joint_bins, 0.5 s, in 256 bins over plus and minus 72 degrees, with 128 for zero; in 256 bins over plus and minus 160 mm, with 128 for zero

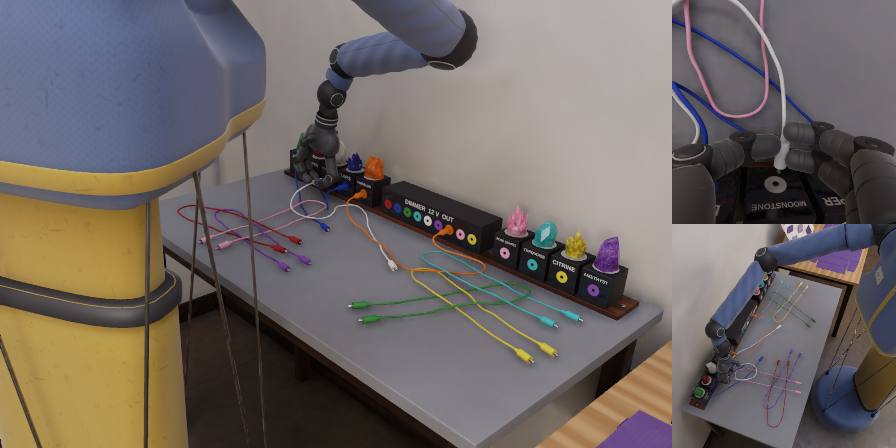R joints 64 20 -87 70 -64 -15 67, 844 -2 42, 5 20 -98, 40 89 21, 2, tips 0 -15 158, 15 8 160, -15 12 160. Torso joints 919. Base. Camera -837 -649 723, 86 30 -41, 34 -94 2

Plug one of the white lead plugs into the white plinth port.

129 127 129 120 127 134 122 0 128 128 128 128 128 128 128 128 128 128 128 128 128
